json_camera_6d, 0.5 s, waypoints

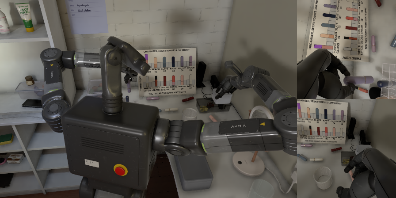R 314 -25 1034, -48 64 61, 26 -56 79, 20, tips 15 22 124, 15 71 125, 6 44 74, -10 40 66, -21 39 60. L -108 -103 1272, -30 53 79, -72 41 -55, 7, tips 16 -31 124, 15 -61 126, 7 -44 69, -10 -41 61, -21 -40 55. Base. Camera 862, -1 -82 -58
{"right": {"position": [0.314, -0.025, 1.034], "rotation": [-0.840, -0.533, -0.103, 0.258, -0.558, 0.789], "gripper": 0.020, "thumb": [0.015, 0.022, 0.124], "index": [0.015, 0.071, 0.125], "middle": [0.006, 0.044, 0.074], "ring": [-0.010, 0.040, 0.066], "little": [-0.021, 0.039, 0.060]}, "left": {"position": [-0.108, -0.103, 1.272], "rotation": [0.619, 0.742, -0.256, -0.725, 0.414, -0.551], "gripper": 0.007, "thumb": [0.016, -0.031, 0.124], "index": [0.015, -0.061, 0.126], "middle": [0.007, -0.044, 0.069], "ring": [-0.010, -0.041, 0.061], "little": [-0.021, -0.040, 0.055]}, "base": [0.000, 0.000, 0.000]}

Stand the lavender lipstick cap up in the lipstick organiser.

{"right": {"position": [0.314, -0.025, 1.034], "rotation": [-0.840, -0.533, -0.103, 0.257, -0.559, 0.788], "gripper": 0.020, "thumb": [0.015, 0.022, 0.125], "index": [0.015, 0.071, 0.125], "middle": [0.006, 0.044, 0.074], "ring": [-0.010, 0.040, 0.066], "little": [-0.021, 0.039, 0.060]}, "left": {"position": [-0.097, -0.087, 1.285], "rotation": [0.614, 0.748, -0.253, -0.731, 0.417, -0.540], "gripper": 0.000, "thumb": [0.016, -0.035, 0.123], "index": [0.016, -0.057, 0.125], "middle": [0.006, -0.044, 0.067], "ring": [-0.010, -0.042, 0.060], "little": [-0.021, -0.041, 0.054]}, "base": [0.000, 0.000, 0.000]}
